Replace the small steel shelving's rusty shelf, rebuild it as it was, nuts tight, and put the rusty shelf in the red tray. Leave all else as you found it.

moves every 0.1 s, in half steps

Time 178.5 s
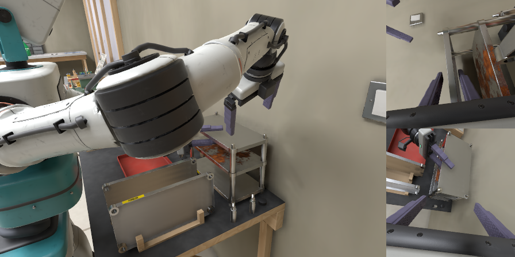C522 R536558404506582556582464544128e489516306 L524587447600493494507600504041e402573499

L526496544500478494500
L514498525501486497500
hold
L500500500500500500500
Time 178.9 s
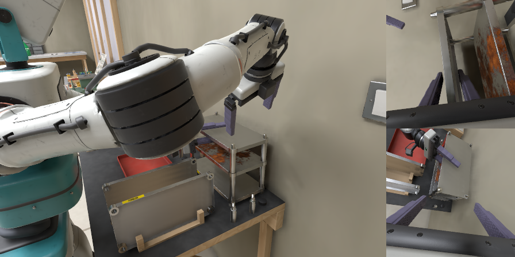C522 R536558404506582556582464544128e489516306 L528586453599490505510599506041e405575496

L500500500500500500460
L501500502500500500500
hold
hold
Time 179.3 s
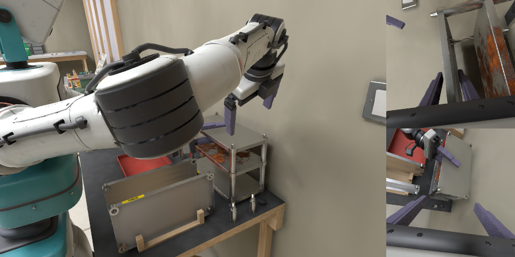C522 R536558404506582556582464544128e489516306 L528586453599490505510599506041e405575496

hold
hold
hold
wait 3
L500492500
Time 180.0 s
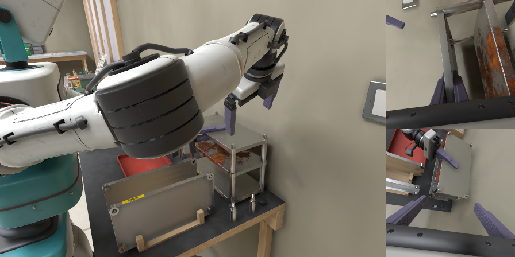C522 R536558404506582556582464544128e489516306 L528586453599490505510599506014e405575496

L500482500
L500470500
L500458500
L500456500
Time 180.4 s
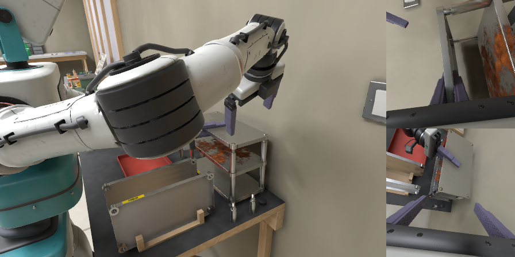C522 R536558404506582556582464544128e489516306 L528582453599491505509599505014e405573498

L500462500
L500476500
L500490500501500497500
hold
